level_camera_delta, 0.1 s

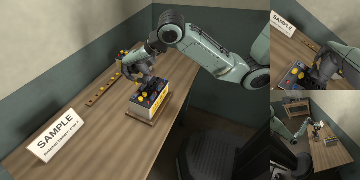R -34 400 460, -1 100 0, -85 -1 53, 4, tips 22 38 129, 24 69 131, 8 54 76, -13 52 67. Base. Camera 539, -6 70 71, 100 9 0

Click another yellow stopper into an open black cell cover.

R538505489500501498496t501506497i501493497m500500500r500500500 B500500500
